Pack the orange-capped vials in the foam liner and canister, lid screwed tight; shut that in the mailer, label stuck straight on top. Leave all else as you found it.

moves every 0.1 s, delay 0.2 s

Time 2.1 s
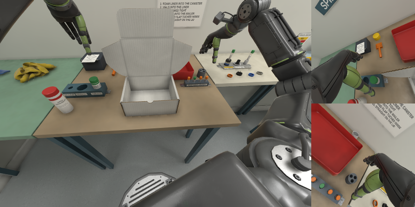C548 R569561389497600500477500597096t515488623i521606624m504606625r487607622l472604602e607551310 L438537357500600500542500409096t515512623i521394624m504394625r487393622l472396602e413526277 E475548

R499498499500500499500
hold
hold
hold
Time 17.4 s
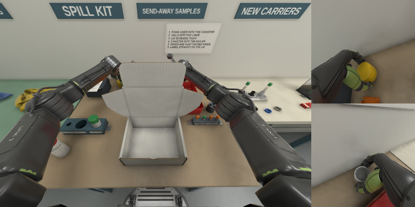C546 R537607412470588536577500564059t515510624i524583625m506583625r490540566l478539560e569569311 L443605404497599509534510406065t515493624i524413626m506413625r490460566l478461559e417564307 E500546

Rt500504500i500495500m500495500 Lt500496500i500504500m500505500
Rt500504500i500495500m500495500 Lt500496500i500505500m500505500
Rt500499500i500495500m500500499 Lt500501500i500505500m499500500
Rt500501500i500499500m500499500 Lt500498500i500501500m500501500
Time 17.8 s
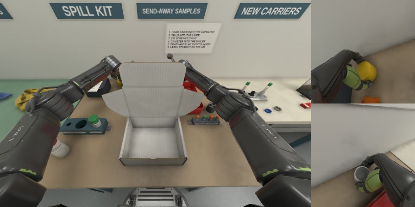C546 R537607412470588536577500564046t515515625i524576625m506577626r490540566l478539560e569569311 L443605404497599509534510406054t515488625i524419626m506420625r490460566l478461559e417564307 E500546

Rt500508499i500498499m500496499r500500499l501500499 Lt500490499i500503499m500504499r500500498l501500499
Rt501516498i499495499m500493499r500500497l501500497 Lt501482498i499505499m500508498r500500497l501500497
Rt501519497i499492499m500491498 Lt501482498i499508499m500509498r500500497
Ri499492499r500500497l501500497 Lt501482497i499509499m500510498r500500497l501500497
Ri499491498m500489497r500500497l501500497 Li499510499r500500497
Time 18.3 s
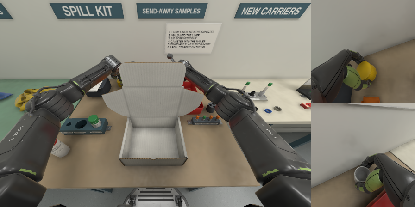C546 R537607412470588536577500564044t515516624i524574625m506576625r490540565l479539559e569569311 L443605404497599509534510406051t515487624i524420625m506421625r490460565l479461558e417564307 E500546

Rt501518496r500500497 Lr500500497l500500498
Rm500490497r500500497l500500498 Lr500500497l500500498
hold
Rr500500497l500500498 Lr500499497l500499498
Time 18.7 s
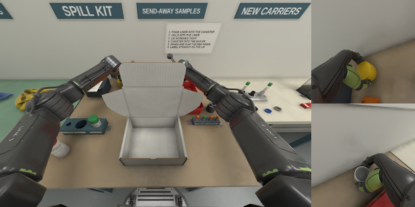C546 R537607412470588536577500564043t515517624i524573625m506575625r491540562l480539555e569569311 L443605404497599509534510406050t515486624i524420625m506421625r490460562l479461555e417564307 E500546

hold
hold
R502498498r499501499l500501499 Lr499499499l500499499
hold
R501499499
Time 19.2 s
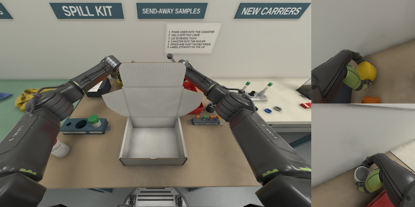C546 R537607412470588536577500564043t515516624i524573625m506575625r491540558l479539553e569569311 L443605404497599509534510406050t515486624i524421625m506422625r491459558l479460552e417564307 E500546

Rr500501499l500501499 Lr500499499l500499499
hold
R500498498
R500495498r500502499 L501495499
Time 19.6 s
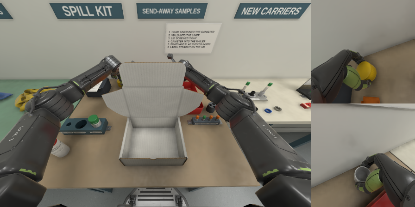C546 R537607412470588536577500564043t515516624i524573625m506575625r490540557l479540552e569569311 L443605404497599509534510406050t515486624i524421625m506422625r490459557l478459552e417564307 E500546

R501491498 L501491499
R503484495500499500500 L500483496501501500500
R505478490500498501500 L500476493501503500500
R509472483500496501500 L499467489500506500500
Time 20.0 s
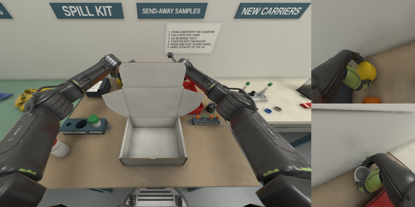C546 R537605412470588536577500564043t515516624i524573625m506575625r490543556l478541551e569568311 L443603404497599510534510406050t515486624i524421625m506422625r490458556l478458551e417563307 E500546

R513469477500494500500 L499461484499509500500
R517470471500492500500 L499456480500511500500
R518474467500489500500 L498455477500513500500e479482490
R517481467500488501500 L497454476500514500500e479481489
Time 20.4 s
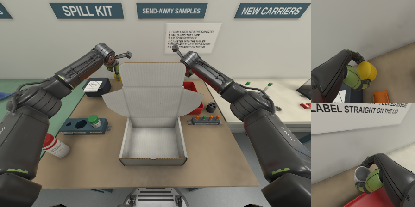C546 R542593404467588534572500569043t515516624i524573625m506575625r490543556l478541551e580566308 L443588398498599510523510403050t515486624i524421625m506422625r490458556l478458551e411559305 E500546

R515486471500489501500 L497455476500514500500e482482488
R511492479499492500500 L497456476500514499500
R506495486499495500500 L496456476499514499500
R502497493500497500500 L496461479499512500500
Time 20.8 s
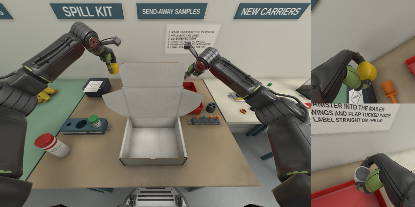C546 R548585391462588529560499580043t515516624i524573625m506575625r490543556l478541551e597566301 L441569388499599511503511401050t515486624i524421625m506422625r490458556l478458551e401551300 E500546

R501499497 L498468483500510500500
R500499499 L499477488500507500500
Re500496501 L500485492500504500500
L500492495
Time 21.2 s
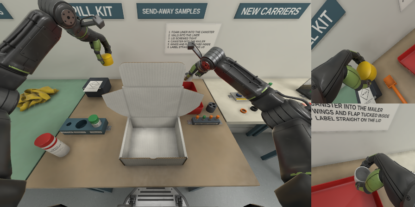C546 R549585388461588527557500582043t515516624i524573625m506575625r490543556l478541551e601566298 L440553380501599511485511402050t515486624i524421625m506422625r490458556l478458551e397545296 E500546

hold
hold
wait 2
B499500500
B492500500
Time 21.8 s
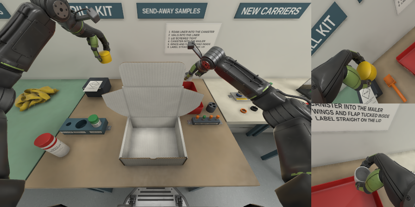C546 R549585388461588527557500582043t515516624i524573625m506575625r490543556l478541551e602565298 L440550378502599511483511402050t515486624i524421625m506422625r490458556l478458551e397543295 E500546

B479500500
B465500500
B453500500
B445500500
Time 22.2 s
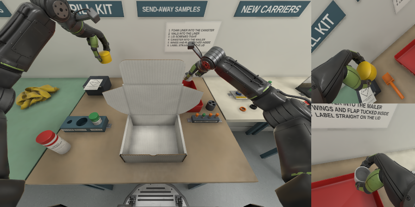C547 R549585387461588526557500582043t515516624i524573625m506575625r490543556l478541551e602564297 L440551377502599510483510402050t515486624i524421625m506422625r490458556l478458551e396543295 E500546

B442500500
B444500501
B450500501
B459500500
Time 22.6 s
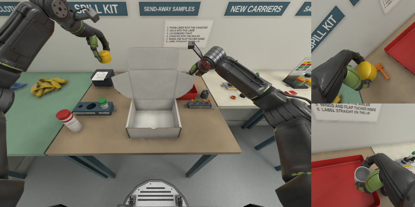C546 R549584388461588527557499582043t515516624i524573625m506575625r490543556l478541551e602565302 L440550378502599511483511402050t515486624i524421625m506422625r490458556l478458551e396543299 E500546

B471500500
B485500500
hold
hold
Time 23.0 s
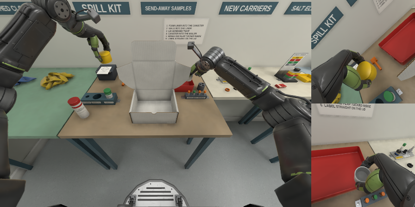C546 R549584389461588527557499582043t515516624i524573625m506575625r490543556l478541551e601565301 L440550379502599511483511402050t515486624i524421625m506422625r490458556l478458551e397544298 E500546

hold
hold
hold
hold
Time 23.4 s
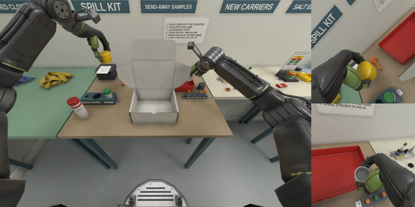C547 R549585388461588527557500582043t515516624i524573625m506575625r490543556l478541551e601565297 L440551379502599510483510402050t515486624i524421625m506422625r490458556l478458551e397544295 E500546

L500499499
hold
hold
R501499498
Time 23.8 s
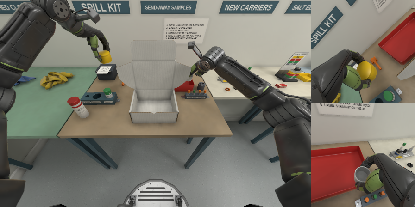C546 R549585388461588527557500582043t515516624i524573625m506575625r490543556l478541551e602565298 L440550379502599511483511402050t515486624i524421625m506422625r490458556l478458551e397544296 E500546

R503499493
R505500486
R509502476
R512504467
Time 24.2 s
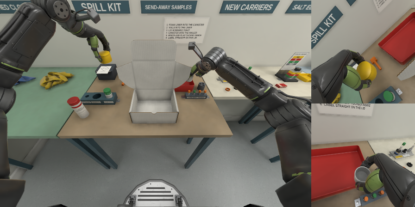C546 R550585387461588527557500582043t515516624i524573625m506575625r490543556l478541551e602565297 L440551378502599511483511402050t515486624i524421625m506422625r490458556l478458551e397544295 E500546

R513506458
R513507451
R512510448e528501466
R510512448e526498465
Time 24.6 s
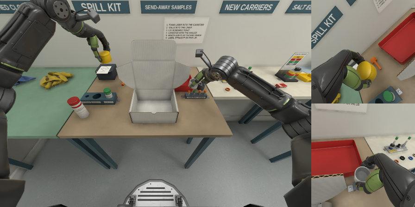C546 R555587371461588528557499582043t515516624i524573625m506575625r490543556l478541551e612567289 L440550378502599511483511402050t515486624i524421625m506422625r490458556l478458551e397544295 E500546

R509513449e523496465
R508514449499500500500e521495464
R507515452
R507516457
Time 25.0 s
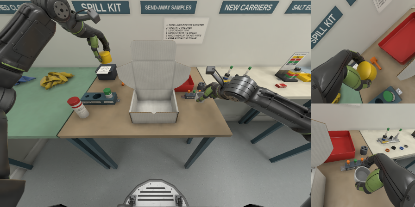C546 R559593348462588528557499582043t515516624i524573625m506575625r490543556l478541551e624567273 L440551379502599511483511402050t515486624i524421625m506422625r490458556l478458551e397544296 E500546

R506517467
R503517477
R502516487
R501513494
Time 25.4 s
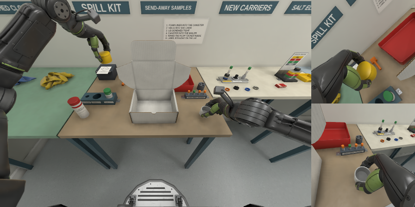C546 R562601332462588527557500582043t515516624i524573625m506575625r490543556l478541551e631564258 L440551379502599511483511402050t515486624i524421625m506422625r490458556l478458551e397544296 E500546

R500510498
R500506499t501514498i500494499m499492498
Rt500505500i500498500m500497500
Rt500499500i500501500m500501500
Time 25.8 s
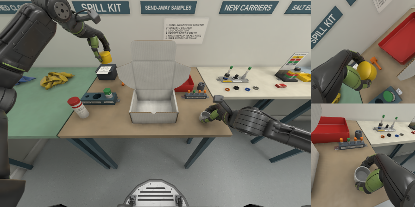C546 R563607329461588527557500582043t515516624i524573625m506575625r490543556l478541551e632565255 L440551379502599511483511402050t515486624i524421625m506422625r490458556l478458551e397544296 E500546

Rt500497500i500503500m500503500
Rt500496500i500505500m500505500
Rt500492500i500510500m500510500r500500503l500500503
Rt500495500m500508500r500499504l500499503
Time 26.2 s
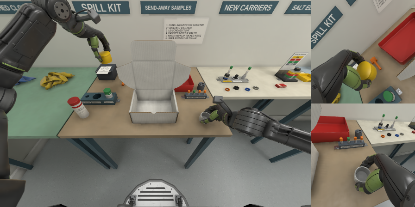C546 R563607329461588527557500582048t515514624i524576625m506577625r490543556l478541551e632565255 L440551379502599511483511402050t515486624i524421625m506422625r490458556l478458551e397544296 E500546

Rm500504500r500498507l501498506
Rr500499504
Rr499501503l500500503
Rr500500502l500500502
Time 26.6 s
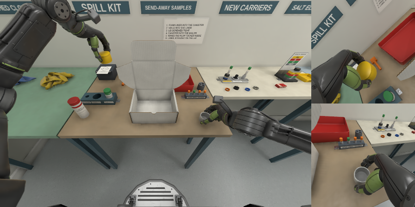C546 R563607329461588527557500582062t515508624i524585625m506585625r490541560l478540555e632565255 L440551379502599511483511402050t515486624i524421625m506422625r490458556l478458551e397544296 E500546

Rr500500502l500500502
hold
Rr500499501
Rr500499501
hold
hold
R499499500r500500501
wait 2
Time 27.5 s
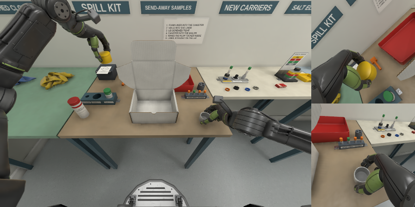C546 R563607329461588527557500582062t515508624i524585625m506585626r490540565l479539559e632565255 L440551379502599511483511402050t515486624i524421625m506422625r490458556l478458551e397544296 E500546

hold
R500496499
R500491500
R500486504500500499500
R501482509499500498500
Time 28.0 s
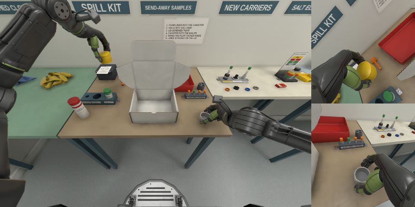C546 R562606330461588527557500582062t515508624i524585625m506585626r490540566l479539559e631565255 L440551379502599511483511402050t515486624i524421625m506422625r490458556l478458551e397544296 E500546

R504480518497500497500
R506480528497500496500
R508483538496500494500e487501532
R509485544494500492500e482500539
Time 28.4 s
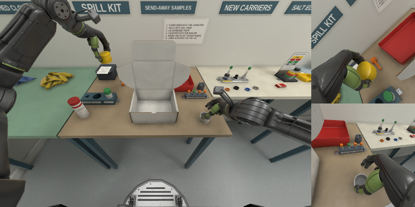C546 R564600334464590525557500582062t515508624i524585625m506585626r490540566l479539559e630565260 L440551379502599511483511402050t515486624i524421625m506422625r490458556l478458551e397544296 E500546

R509487547494500491500e478500541
R510489549494500490500e475499540
R510492549494501490500e473495539
R510496549494501490500
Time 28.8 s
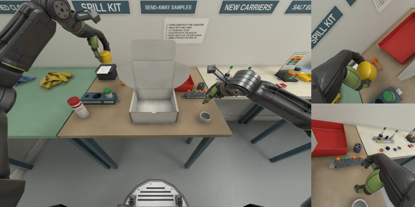C546 R568593353474595517557501582062t515508624i524585625m506585626r490540566l479539559e623565275 L440550379502599511483511402050t515486624i524421625m506422625r490458556l478458551e397544296 E500546

R510500549495500490500
R509503549495500490500
R508506543496500491500
R507506535497501493500
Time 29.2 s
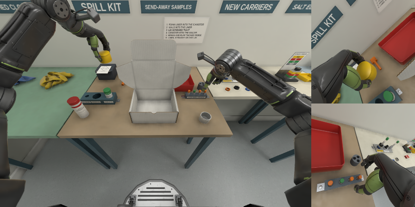C546 R573591372487599508558501582062t515508624i524585625m506585626r490540566l479539559e610562292 L440550379502599511483511402050t515486624i524421625m506422625r490458556l478458551e397543296 E500546

R506505524498501495500
R504504515499500496500
R502502506
R501500501
